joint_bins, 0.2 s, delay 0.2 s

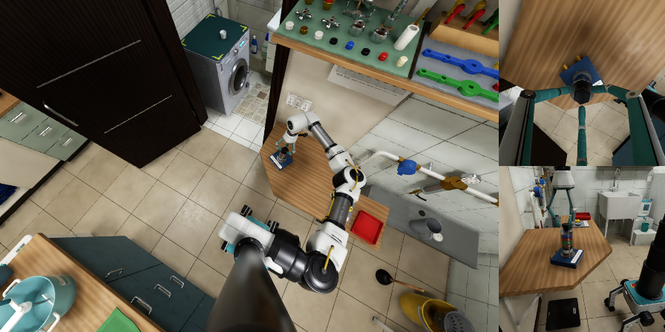R joints 78 10 -86 63 -101 86 53, 586 65 967, 0 0 -100, -100 -1 0, 46, tips 0 -29 200, 25 15 199, -25 15 199. Torso joints 477. Base. Camera 28 23 1976, 31 18 -93, 48 -88 0

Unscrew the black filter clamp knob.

124 128 136 128 121 132 211 67 128 128 128 128 128 128 128 128 128 128 128 128 128
